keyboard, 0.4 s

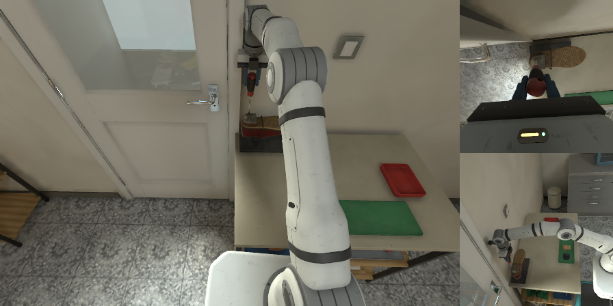R 83 471 747, 1 100 3, 100 -1 -3, 33. Base. Head 5 50. Camera 820, 0 77 64, 100 0 0

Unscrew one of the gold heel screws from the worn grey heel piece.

> a1 r10 q1 x9
